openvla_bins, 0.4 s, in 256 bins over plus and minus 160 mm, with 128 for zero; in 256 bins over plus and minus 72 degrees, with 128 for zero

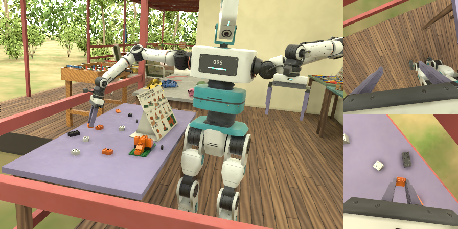R -488 56 1757, -28 95 15, -48 -27 83, 30. L 476 -1 1238, -7 96 26, -91 -17 39, 128. Base. Camera 618, 7 -96 -26

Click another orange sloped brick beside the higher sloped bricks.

170 129 100 132 69 111 1 128 128 128 128 128 128 255 128 128 128
